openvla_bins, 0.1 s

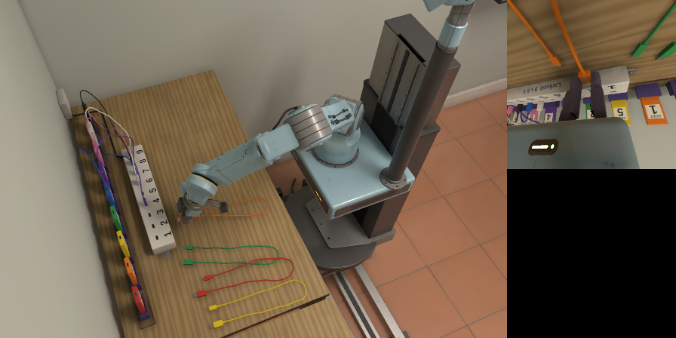R -202 149 1449, -36 62 70, 28 79 -55, 15. Base. Camera 1303, 0 -60 -80

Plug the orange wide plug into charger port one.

127 121 118 135 106 114 0 128 128 128
